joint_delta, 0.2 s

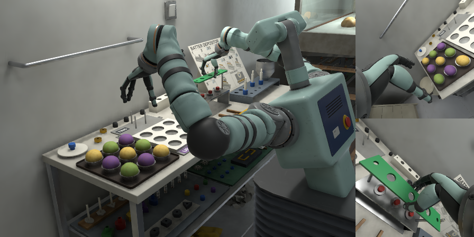R joints 101 72 -49 101 107 -106 83, 625 -220 177, 1 0 -100, 100 3 1, 39, tips 13 12 105, 20 63 105, 6 64 105. L joints 132 123 -68 116 140 -114 67, 419 422 272, 0 0 -100, -100 -9 0, 81, tips 13 10 103, 18 -89 104, 3 -90 105. Torso joints 90. Base. Camera -279 1090 592, 60 -71 -37, -77 -63 -4

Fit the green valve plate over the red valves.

R499501498506493500508485t501521496i499489498m499489497 B500500500
